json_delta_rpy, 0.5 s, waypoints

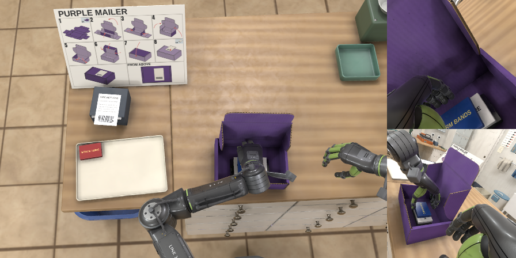R 423 -175 1073, -2 35 -94, 72 65 23, 32, tips 15 24 124, 21 70 125, 4 70 125, -13 71 122, -27 73 110. L 493 42 957, 2 -1 -100, -99 10 -2, 63, tips 15 -8 125, 21 -86 125, 4 -86 125, -13 -87 122, -27 -88 109. Base. Camera 97 266 2286, 37 -3 -93, -7 -100 0

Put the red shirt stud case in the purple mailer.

{"right": {"position": {"x": -0.4, "y": -0.1, "z": 0.2}, "thumb": {"thumb_x": 0.4, "thumb_y": 0.2, "thumb_z": -0.4}, "index": {"index_x": 0.0, "index_y": -0.1, "index_z": 0.0}, "middle": {"middle_x": 0.2, "middle_y": 0.6, "middle_z": -0.2}, "ring": {"ring_x": 0.0, "ring_y": 0.2, "ring_z": 0.1}, "little": {"little_x": 0.0, "little_y": -0.2, "little_z": 0.0}}, "left": {"position": {"x": -53.4, "y": 57.8, "z": 60.2}, "rotation": {"roll": 0.6, "pitch": 1.5, "yaw": 0.4}, "grip": 0.58, "thumb": {"thumb_x": 0.1, "thumb_y": -2.4, "thumb_z": 0.0}, "index": {"index_x": 0.0, "index_y": 3.1, "index_z": 0.0}, "middle": {"middle_x": 0.0, "middle_y": 0.7, "middle_z": 1.0}, "ring": {"ring_x": 0.0, "ring_y": 3.0, "ring_z": 0.0}, "little": {"little_x": 0.0, "little_y": 2.0, "little_z": 0.0}}}
